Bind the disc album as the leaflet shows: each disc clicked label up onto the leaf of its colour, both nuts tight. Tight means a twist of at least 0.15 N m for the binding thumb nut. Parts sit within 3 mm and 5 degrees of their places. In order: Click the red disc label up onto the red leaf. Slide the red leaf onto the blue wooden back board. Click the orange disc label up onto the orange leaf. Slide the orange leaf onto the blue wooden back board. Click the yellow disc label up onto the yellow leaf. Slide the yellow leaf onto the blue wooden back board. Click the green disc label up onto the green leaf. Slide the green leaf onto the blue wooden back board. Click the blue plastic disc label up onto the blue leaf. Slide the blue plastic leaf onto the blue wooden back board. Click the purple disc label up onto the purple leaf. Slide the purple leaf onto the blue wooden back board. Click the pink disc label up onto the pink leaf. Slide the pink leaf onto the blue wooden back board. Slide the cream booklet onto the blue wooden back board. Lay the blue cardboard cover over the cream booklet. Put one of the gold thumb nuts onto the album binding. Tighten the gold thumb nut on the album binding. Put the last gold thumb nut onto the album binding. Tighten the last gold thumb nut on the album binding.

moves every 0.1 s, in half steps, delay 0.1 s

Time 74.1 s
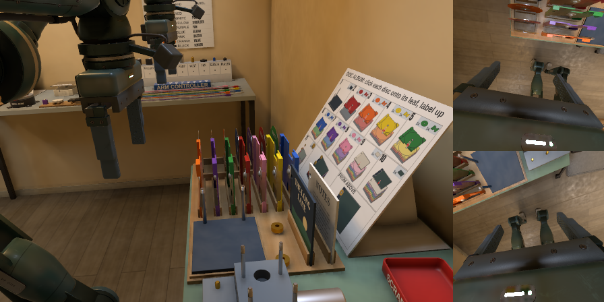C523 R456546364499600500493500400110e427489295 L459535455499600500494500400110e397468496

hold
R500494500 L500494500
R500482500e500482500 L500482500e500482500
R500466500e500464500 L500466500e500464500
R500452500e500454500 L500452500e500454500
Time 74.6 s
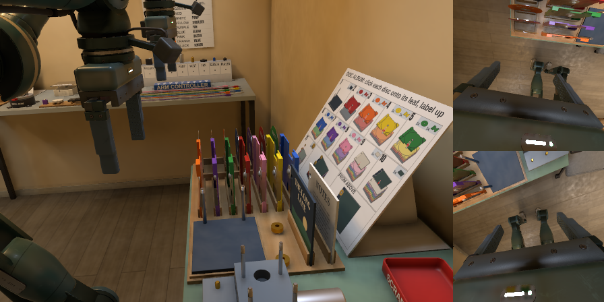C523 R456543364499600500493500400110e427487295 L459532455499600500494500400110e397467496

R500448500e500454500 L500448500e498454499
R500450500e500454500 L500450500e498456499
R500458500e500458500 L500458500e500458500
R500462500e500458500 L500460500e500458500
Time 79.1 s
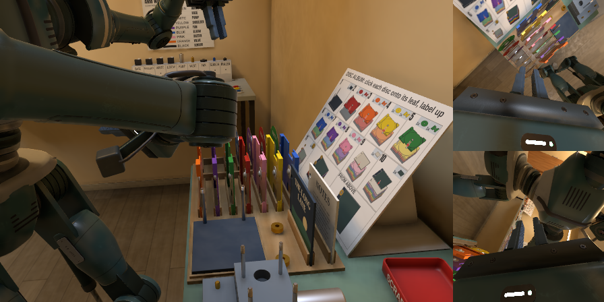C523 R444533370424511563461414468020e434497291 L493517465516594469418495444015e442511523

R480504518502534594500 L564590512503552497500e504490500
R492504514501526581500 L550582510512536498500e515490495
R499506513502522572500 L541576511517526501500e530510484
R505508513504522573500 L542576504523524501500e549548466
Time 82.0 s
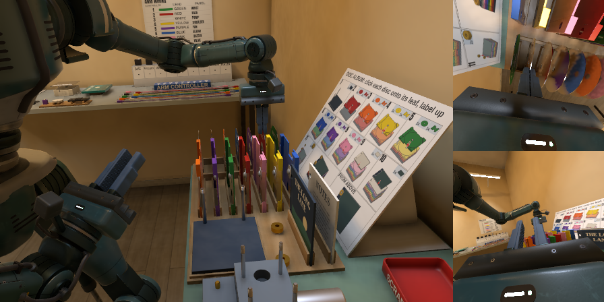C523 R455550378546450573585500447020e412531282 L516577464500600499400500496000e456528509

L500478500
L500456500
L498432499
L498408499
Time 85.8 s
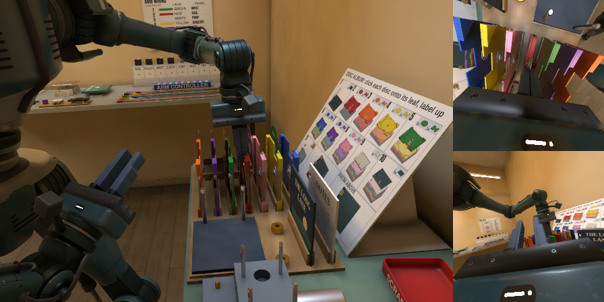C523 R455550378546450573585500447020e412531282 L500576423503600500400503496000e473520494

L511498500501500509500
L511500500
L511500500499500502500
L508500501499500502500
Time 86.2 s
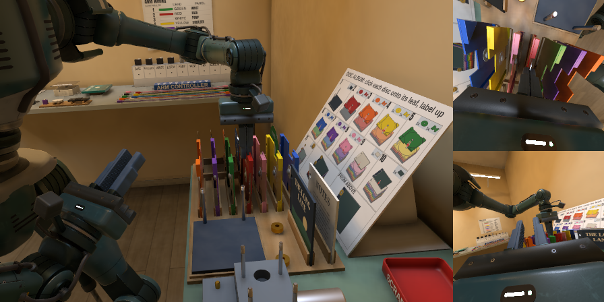C523 R455551378546450573585500447020e412531282 L502575423497600500400497496000e474520493

hold
hold
L504498500
hold
hold
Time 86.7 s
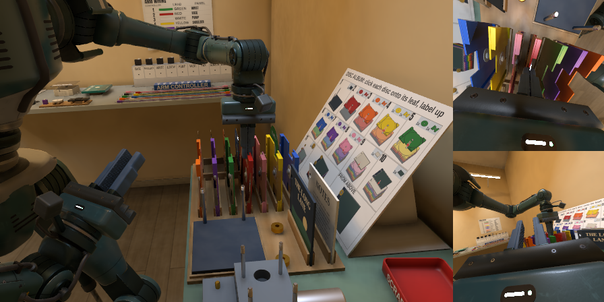C523 R455550378546450573585500447020e412531282 L503575423496600500400496496000e475520492

R503496503 L502498501
R505492509 L498496499500500496500
R506490511 L496488500500500494500
R506490511 L494476500500500494500
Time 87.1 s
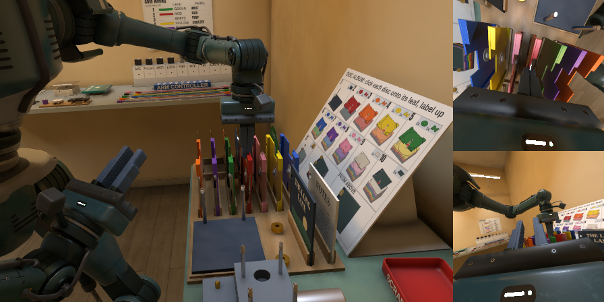C523 R456549379546450573585500447020e413531282 L502575423497600500400497496000e475520492

R506492507 L496450500
R503496503 L496424500
L498398499501500498500
L496384498498502499500e514452497
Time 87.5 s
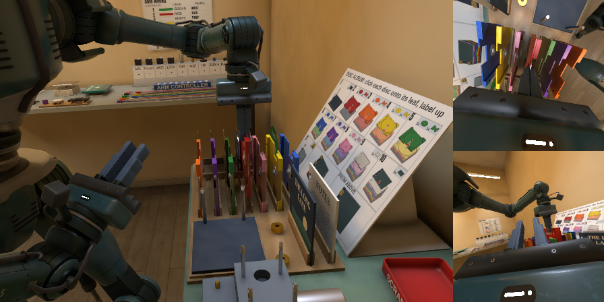C523 R457548380546450573585500447020e414530283 L501562423499600500400499495000e475517493

L492384494493504501500
L484396491485508505500e503452508
L466426477466520510500e485468531
L449454466444530516500e464502550
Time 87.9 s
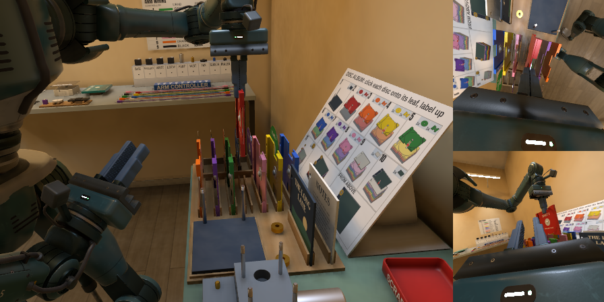C523 R457548380546450573585500447020e413531283 L499539421497600491400497501000e477507494

L434474460430538518500e450530559
L427484457424542521500e446534558
L423486455422544522500
L429484458424542521500
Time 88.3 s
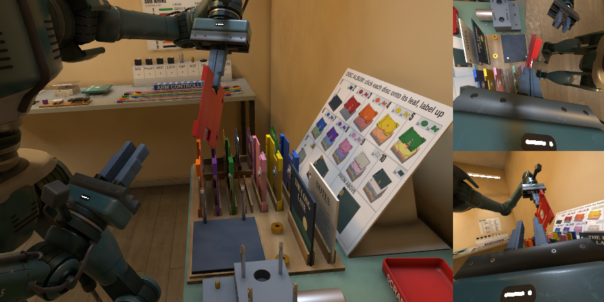C523 R457548380546450573585500447020e414531283 L485533413475581447406492532000e468510505

L441490465439532516500
L456498471456522512500
L472502478475512507500
L488504486
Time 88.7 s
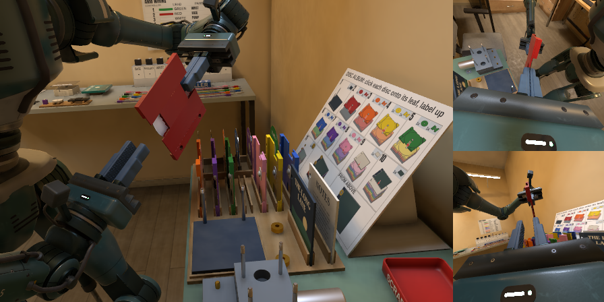C523 R457548380546450573585500447020e414531283 L474531406455553428415499552000e461517509

L496504494
hold
hold
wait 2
R508494506499500497496
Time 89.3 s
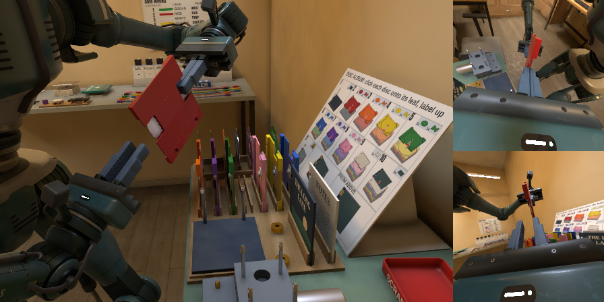C523 R457548380546450573585500447020e414531283 L472532404454550427416500553000e461519509

R516486513
R525476523501502498500
R530470527501502498500
R524476525e522494514
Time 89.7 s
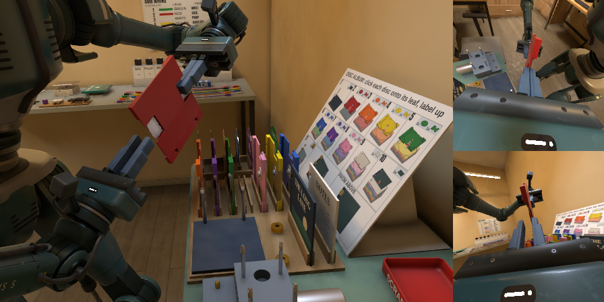C523 R460545383546449573584499446016e416531284 L472532404454550427415500553000e461519509

R515484517501500498484
R505494509
R502498501500500500500
R500500500
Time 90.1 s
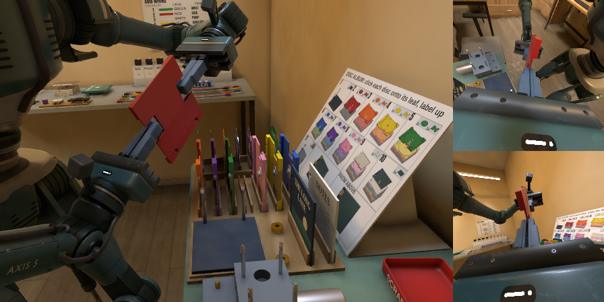C523 R464541387546448573584498446001e419530287 L472532404454550427416500553000e461518509

L498500499500500500518
hold
hold
hold
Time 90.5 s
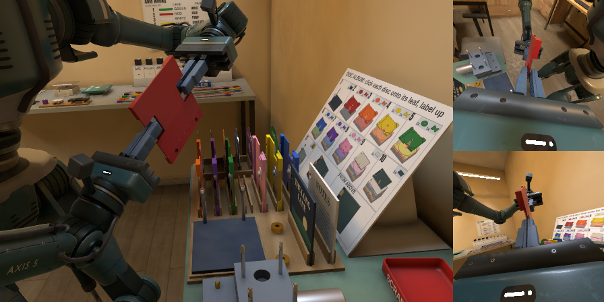C523 R464541387546449573584498446000e419530287 L472532404454550427415500553012e461518509

R501500498 L502498501
R498502495501500503500 L505494509
R498506490504502506500 L511490515
R502512486515504515500 L518490520507496499500
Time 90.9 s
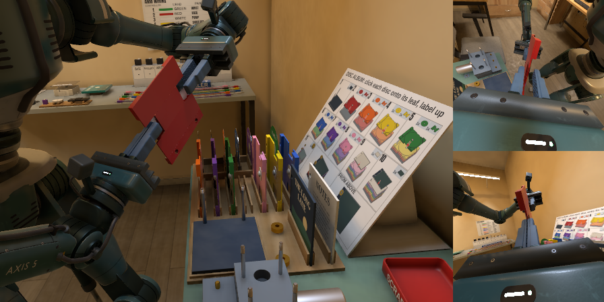C523 R464542387546449573584499446000e419530286 L472531405454550427416500554018e461518509

R510518480530508527500 L522494520512492496500
R521522476544512544500e483548519 L522504509519486495500
R528526475555516555500e482554523 L520514499526482494500
R531530476560518559500e479554526 L516520492531482493500
